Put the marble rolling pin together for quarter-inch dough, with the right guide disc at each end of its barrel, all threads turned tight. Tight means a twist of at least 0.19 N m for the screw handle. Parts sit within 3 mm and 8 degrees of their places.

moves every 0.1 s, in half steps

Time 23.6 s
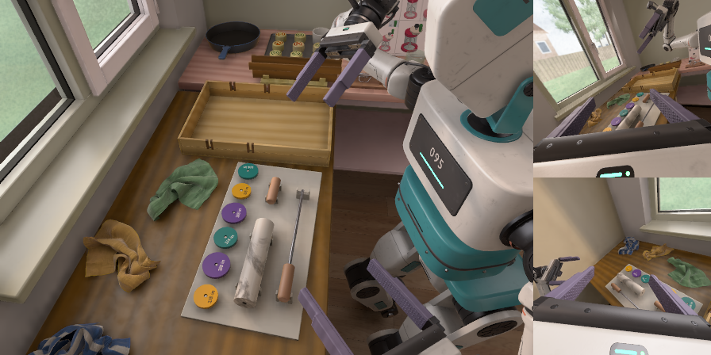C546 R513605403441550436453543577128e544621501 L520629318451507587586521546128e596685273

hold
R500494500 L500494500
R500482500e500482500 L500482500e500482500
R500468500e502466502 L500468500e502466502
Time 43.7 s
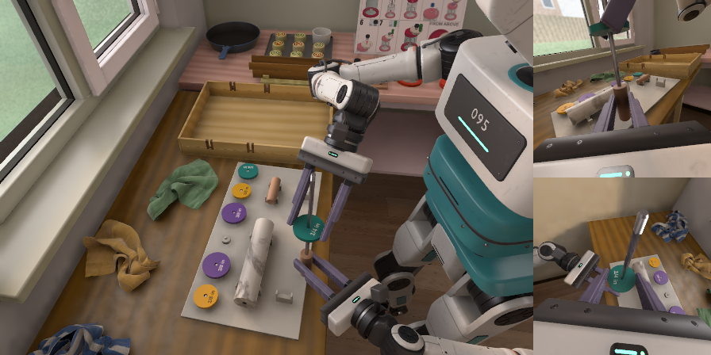C546 R511648351466577446416500554061e530626455 L510678356440517578579500561027e625675295

R500578500
R502574502
R500566502
R500556500
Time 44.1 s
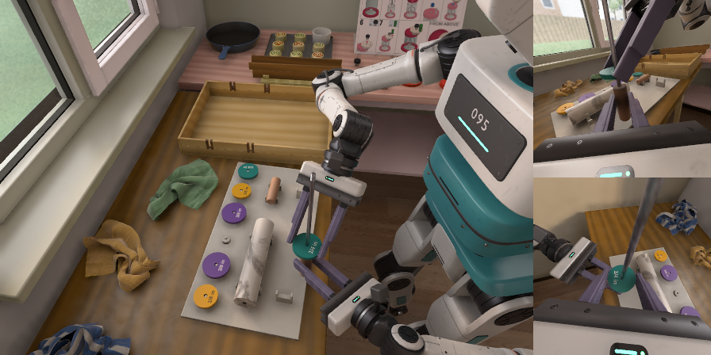C546 R511664351466577446416500554061e534635459 L510678356440517578579500561027e625675295

R500540500
R500524500
R500512502
R500506502500500500519
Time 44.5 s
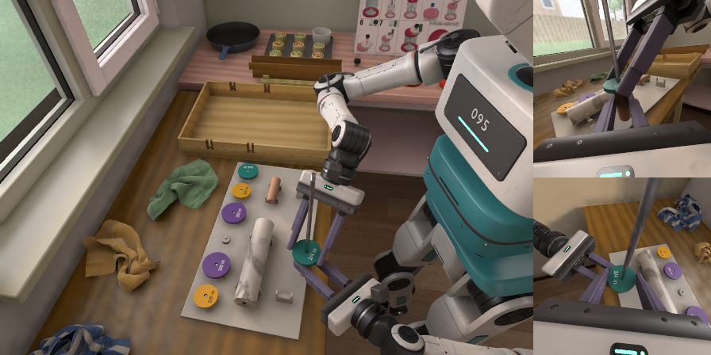C546 R511669351466577446416500554061e536638460 L510678356440517578579500561027e625675295

hold
hold
hold
hold
hold
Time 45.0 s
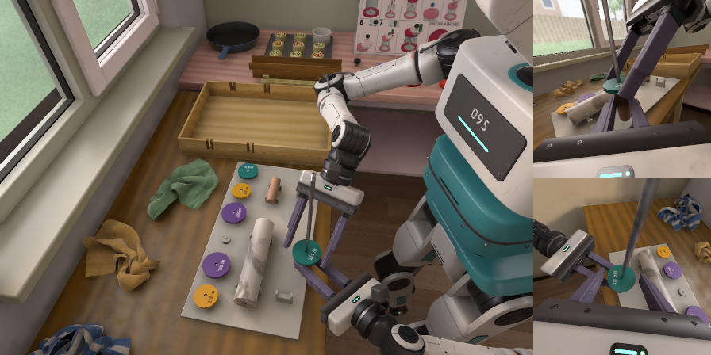C546 R511669351465577446416500554080e536638460 L510678356440517578579500561027e625675295

R503496507
R507490516
R507486528
R505484540
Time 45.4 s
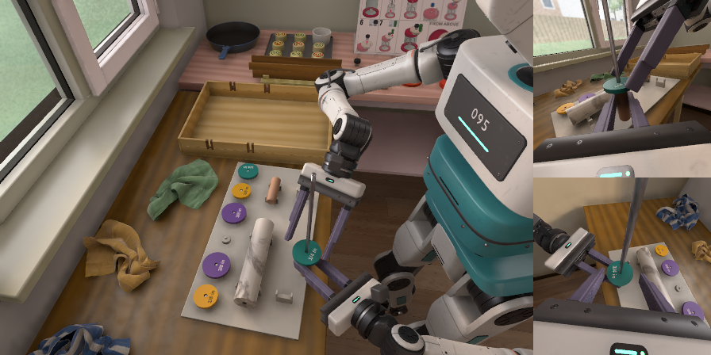C546 R512667356465577446416500554080e537637463 L510678356440517578579500561027e625675295

R495482550500498500500
R483484556
R471492556502494502500
R460504549502488502492
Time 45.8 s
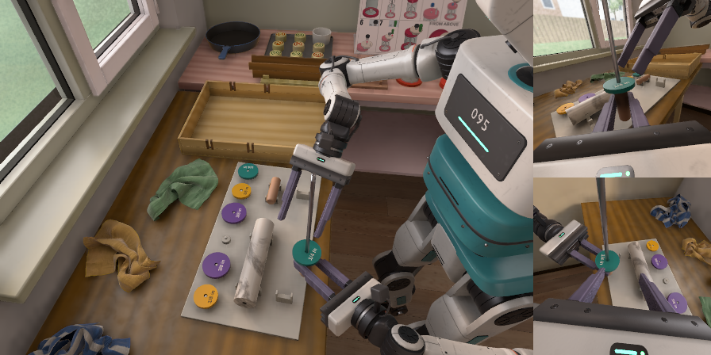C546 R507664368467577445414498550080e540633475 L510678356440517578579500561027e625675295

R444520536501484504500
R435532522503480507500
R435542502503476507500
R436546484503474507500
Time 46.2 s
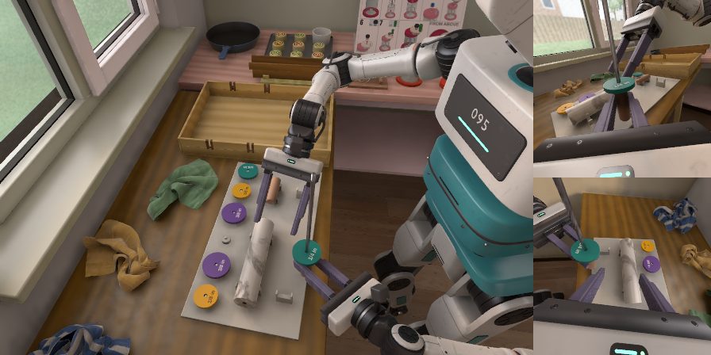C546 R493672371473576441407495535080e542632479 L510678356440517578579500561027e625675295

R444542471503476507500
R454534465503480507500
R466526463501484506500
R476518465501490504500
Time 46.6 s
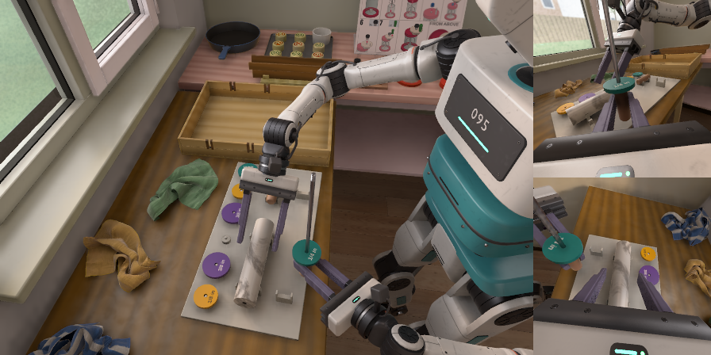C546 R484679363479576439403491521072e538634469 L510678356440517578579500561027e625675295

R485510471501494504500
R490504478
R496502489
R498500498500500500500
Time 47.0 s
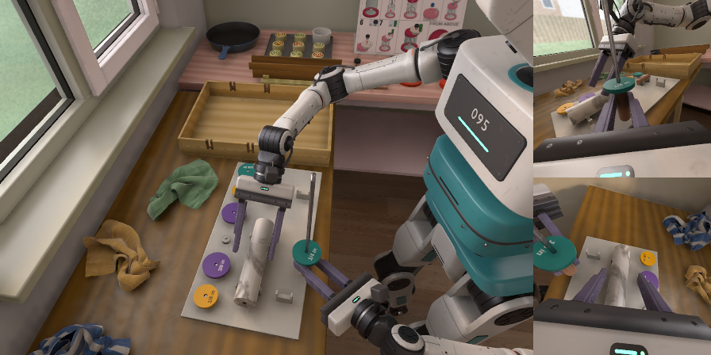C546 R482680359479576439402489519072e536635464 L510678356440517578579500561027e625675295

R500500500
hold
hold
R502504500
R500510500
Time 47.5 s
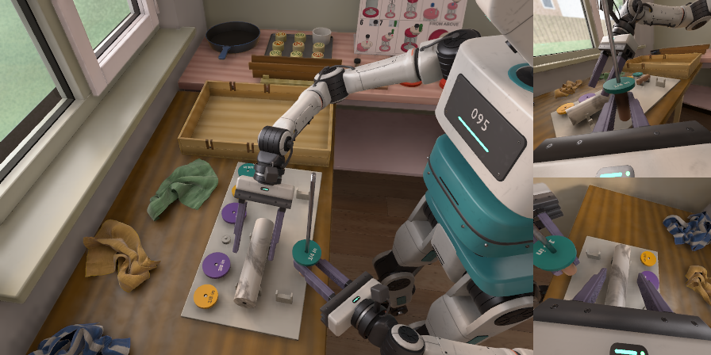C546 R482681359480576439402489519072e536635464 L510678356440517578579500561027e625675295

R500518500
R502526500
R502534500
R500536500
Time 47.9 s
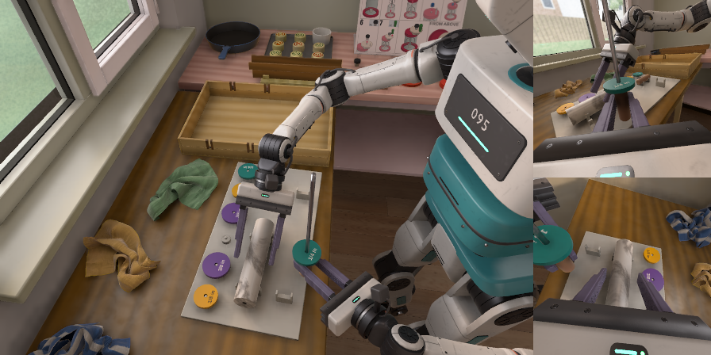C546 R482687359480576439402489519072e537637464 L510678356440517578579500561027e625675295

R500534500
R500530500
R500520500
R500512500
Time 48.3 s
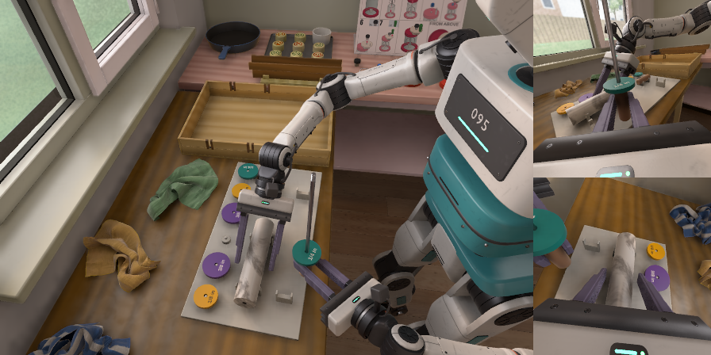C546 R482693359480576439402489519072e538640463 L510678356440517578579500561027e625675295

hold
hold
R502500500500500500464
hold
R500500500
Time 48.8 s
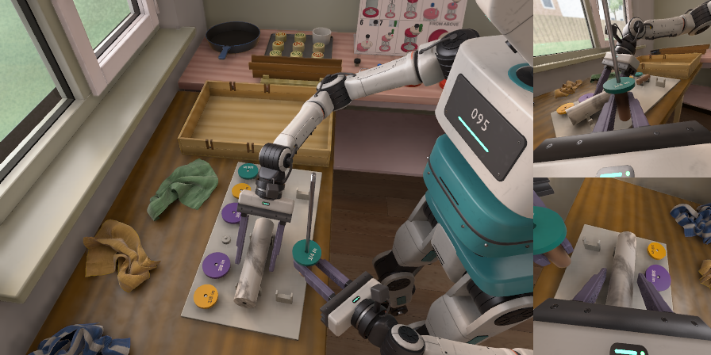C546 R482693359480576439402489519072e538640463 L510678356440517578579500561027e625675295

hold
hold
hold
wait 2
R500494500
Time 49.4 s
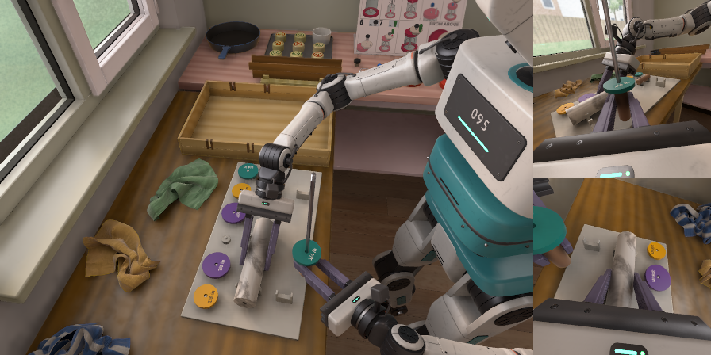C546 R482693359480576439402489519050e538640463 L510678356440517578579500561027e625675295

R500488500
R500478500
R500464498
R500448498501496506500 L502498500
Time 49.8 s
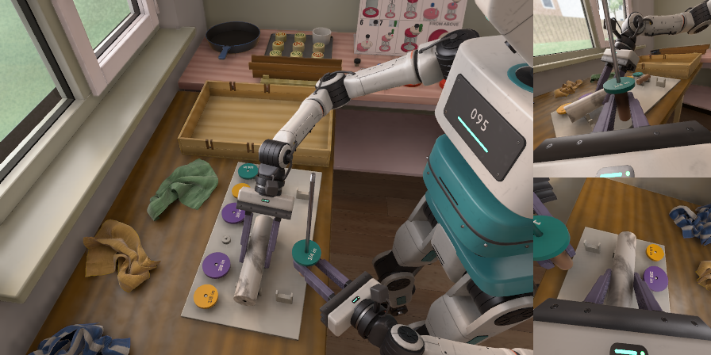C546 R483689359480577439402489519050e537639463 L510678356440517578579500561027e625675295

R500432500502490511500
R500422500505484515500
R500416498508478520500
R503410496511472527500
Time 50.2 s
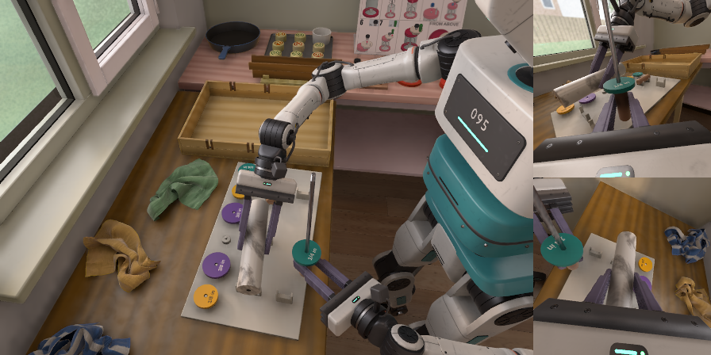C546 R483673359478578441403476503050e534631464 L510678356440517578579500561027e625675295

R503404496514468531500
R502402498516464534500
R503400496518462536500
R503398496517460538500
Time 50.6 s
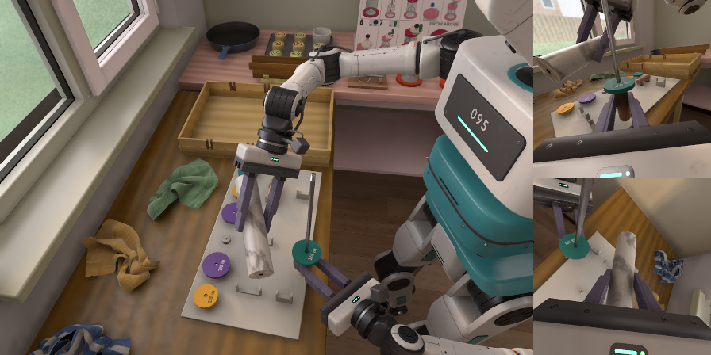C546 R483652358474579445416453472050e530619463 L510678356440517578579500561027e625675295

R503398494517460538500
R503398496517460538500
R503398496517460538500
R501398496517462538500
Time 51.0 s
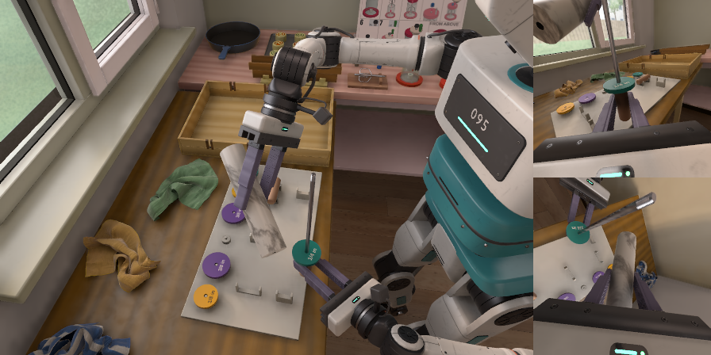C546 R483631357468579447446439441050e527606460 L510678356440517578579500561027e625675295

R501398496517462538500
R503396494518460536500
R503396496519462538500
R503396494517462538500
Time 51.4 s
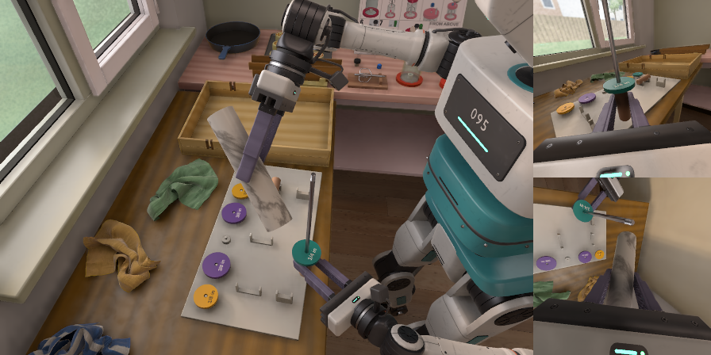C546 R484609356462577449485440421050e526593456 L510678356440517578579500561027e625675295

R503398494517460538500
R505400495517460538500
R509402496517460538500
R520410494517460538500
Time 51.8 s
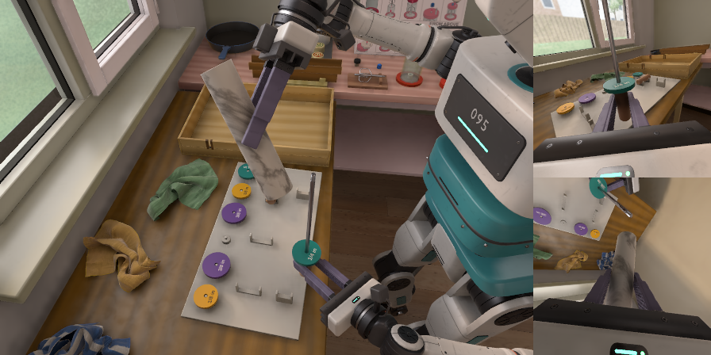C546 R485588355457573446527454416050e528581452 L510678356440517578579500561027e625675295

R530422492517460538500
R547436491517462538500
R559448491517462538500
R567464490516464534500
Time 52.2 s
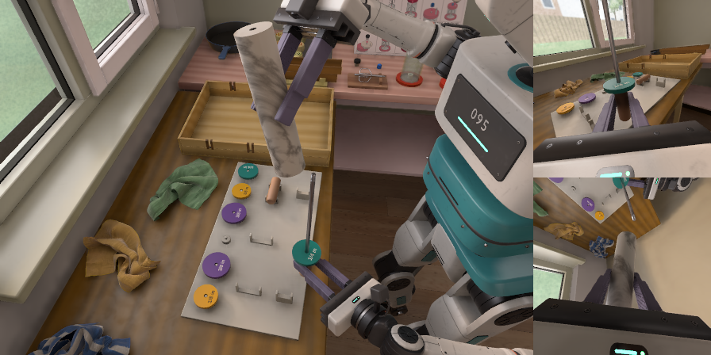C546 R496576352454568443562478424050e530574452 L510678356440517578579500561027e625675295

R567476490515466529500
R558482493512472525500
R550486493508480520500
R538492495506486513500
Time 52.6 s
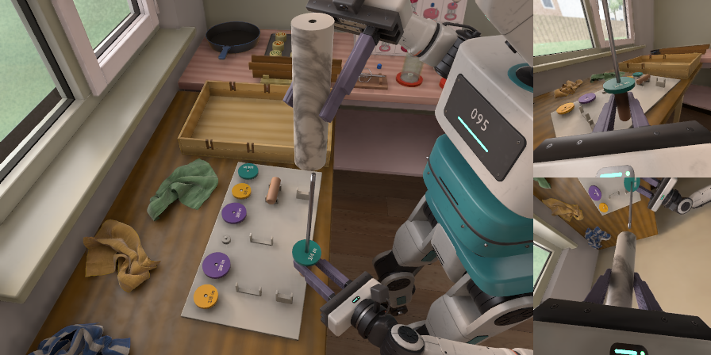C546 R508573350453565440577497437050e532571453 L510678356440517578579500561027e625675295

R525494497504490509500
R512494500
hold
hold
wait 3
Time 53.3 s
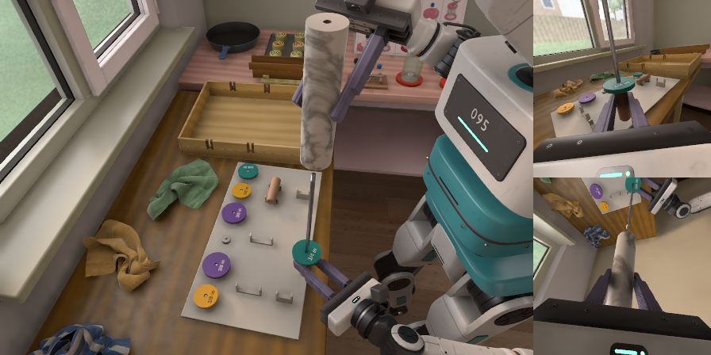C546 R510573350453565440579500439050e532570453 L510678356440517578579500561027e625675295

hold
R502502500
R502510502
R502518502
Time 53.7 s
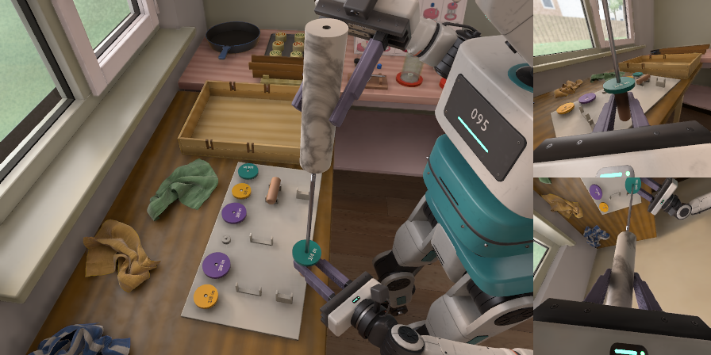C546 R510575350453565439579500439050e532571453 L510678356440517578579500561027e625675295

R502524502
R502524502
R502518502
R502510502
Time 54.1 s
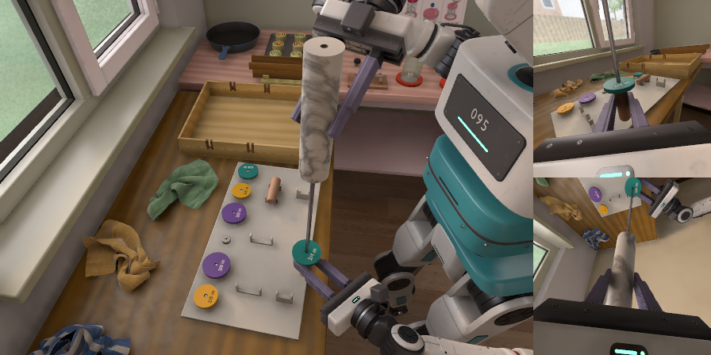C546 R510581350453565439579500439050e531575455 L510678356440517578579500561027e625675295

R502508500
R502504500
R502502500
R502500502
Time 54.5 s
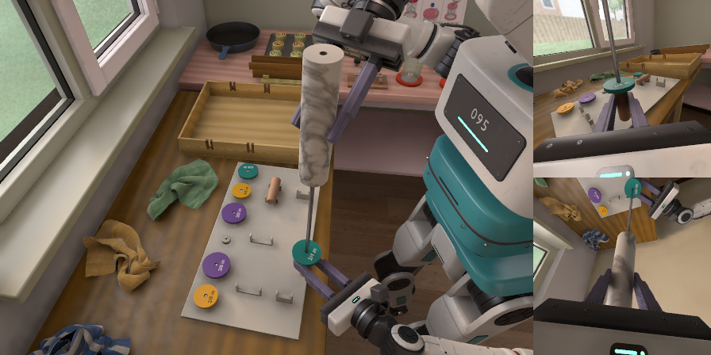C546 R510583350453565439579500439050e530576456 L510678356440517578579500561027e625675295

R502500502
hold
R504496501
hold
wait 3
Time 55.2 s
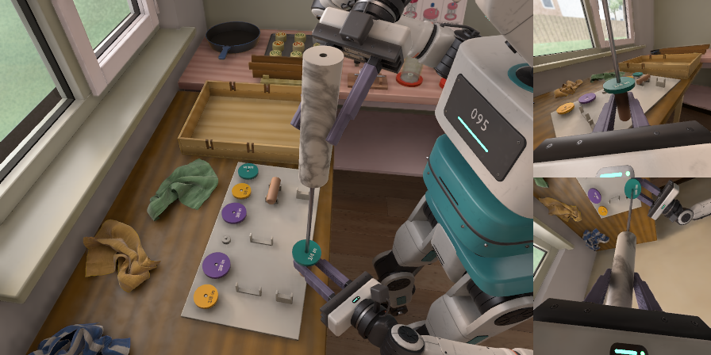C546 R510583350453565440579500439050e530576456 L510678356440517578579500561027e625675295

R502504500
R502518500
R502538502
R502554502
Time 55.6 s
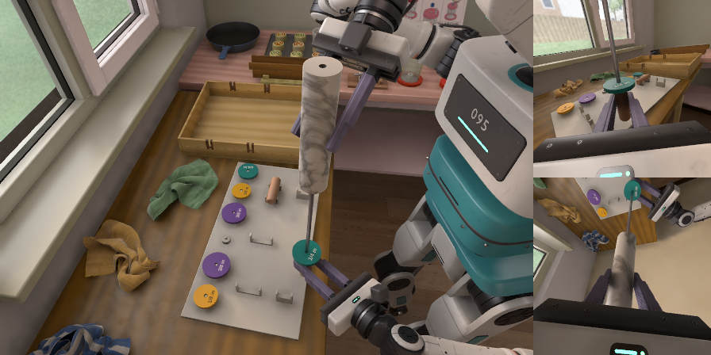C546 R510589350453565440579500439050e530579457 L510678356440517578579500561027e625675295

R502568502
R502580502
R502584500
R504582501
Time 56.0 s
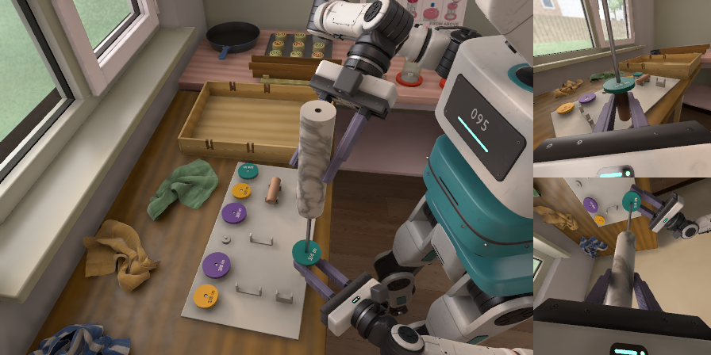C546 R510607350453564439579500439050e528589460 L510678356440517578579500561027e625675295

R504582503
R502582502
R502582500
R502580500
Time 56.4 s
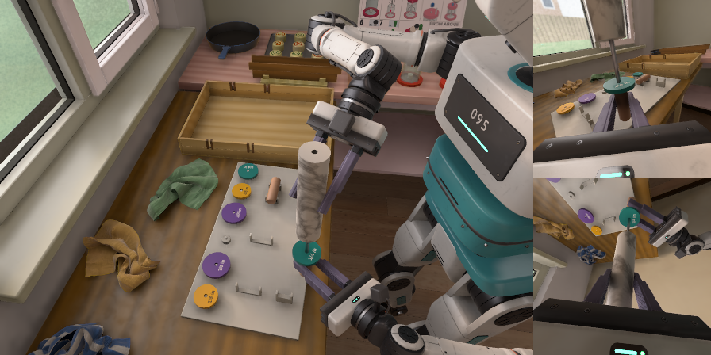C546 R510626350453564439579500439050e528600463 L510678356440517578579500561027e625675295

R504572503
R502560502
R502542502
R504526501
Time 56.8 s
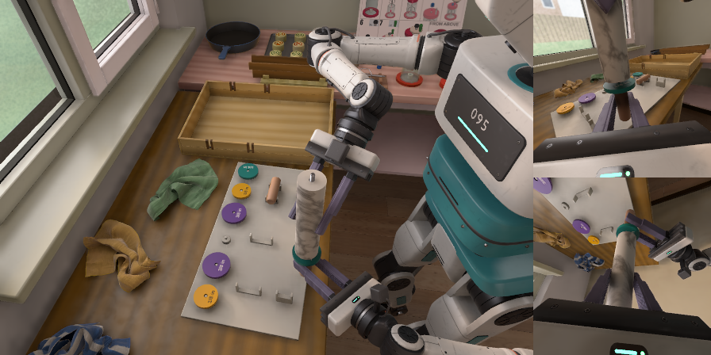C546 R510641350453564439579500439050e529609464 L510678356440517578579500561027e625675295

R504512501
R500506500500500500530
hold
hold
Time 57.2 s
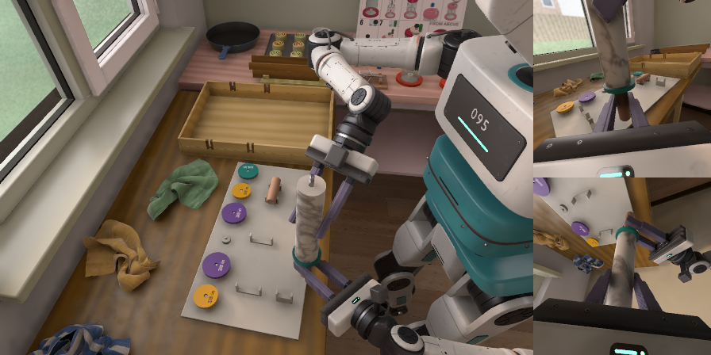C546 R510643350454565439579500439050e529610464 L510679356440518578579500561027e625675295

R502500500
R502500500
hold
hold
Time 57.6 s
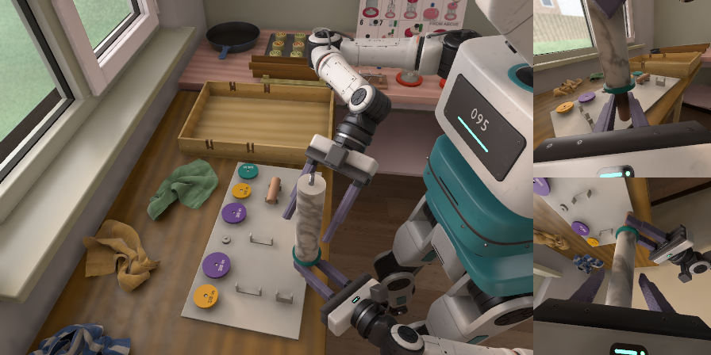C546 R510643350453564439579500439080e529610464 L510679356440518578579500561027e625675295

hold
hold
R506500509
R511500518
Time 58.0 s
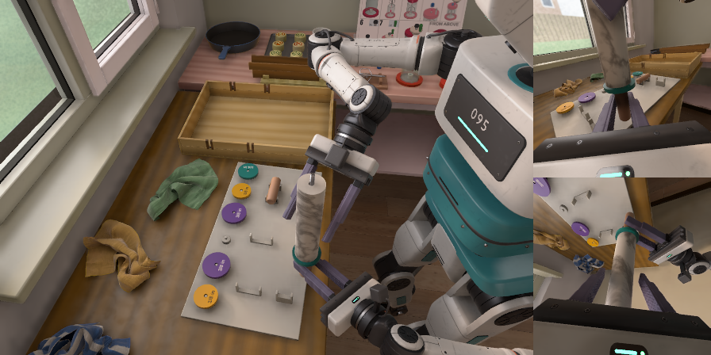C546 R511643351453564439579500439080e529610465 L510679356440518578579500561027e625675295

R510500531498502498500
R508500542497504495500
R503500558496510491500
R495500568492516486500
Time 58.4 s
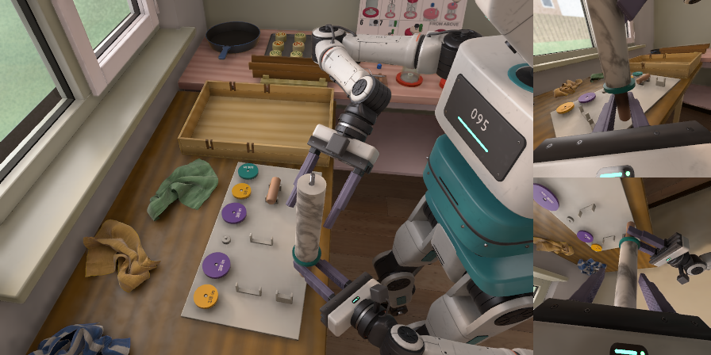C546 R512643360453565440577496436080e533610474 L510679356440518578579500561027e625675295

R483500576490522480500
R472502582487528473500
R464504581486534469500
R459508578484538466500
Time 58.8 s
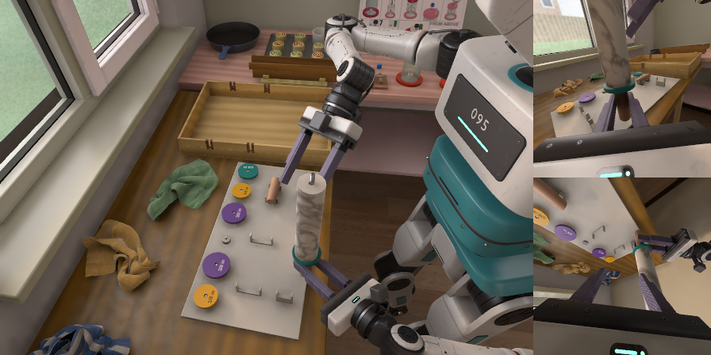C546 R506644378454568443559475423080e543611490 L510679356440518578579500561027e625675295

R457512573482540464500
R462516572480542464500
R469520567480542464500
R475524565482540464500
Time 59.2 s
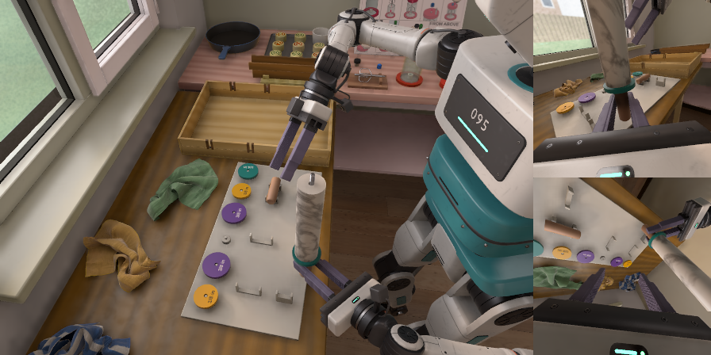C546 R497647394457573447522451415080e553611499 L510679356440518578579500561027e625675295

R480526561482540464500
R482526560482540464500
R482528560480540464500e529492520
R482528560480540464500
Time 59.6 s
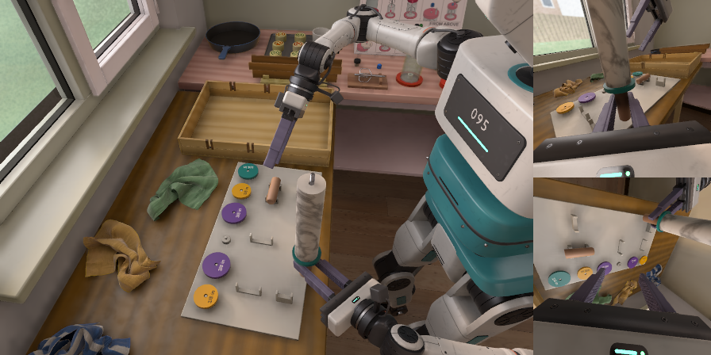C546 R493654407462577449480439423080e560610504 L510679356440518578579500561027e625675295

R482526560482540464500
R482528560482540464500
R482526560482540464500
R482526560482540464500
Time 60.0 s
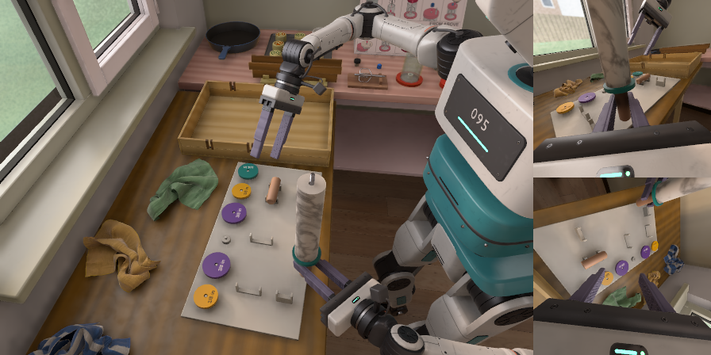C546 R489660421469580448441441444080e564610507 L510679356440518578579500561027e625675295

R483526558480540464500
R483528558481542462500
R481530555482542464500
R480536549482540464500
